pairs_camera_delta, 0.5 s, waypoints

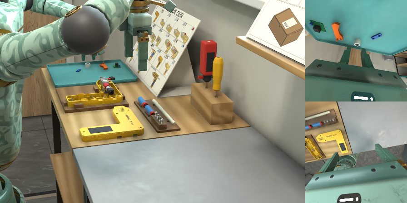R -43 -107 1252, -2 93 37, 32 36 -88, 110. L -257 -179 2004, -19 56 81, -95 10 -29, 31. Base. Camera 616, 2 -93 -36

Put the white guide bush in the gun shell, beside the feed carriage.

R: position x=+0 y=+0 z=+0 | L: position x=-2 y=+29 z=+10 rotation rx=+1.1 ry=+0.1 rz=+0.2 | base forward=+0 left=+0 turn_left=+0.0
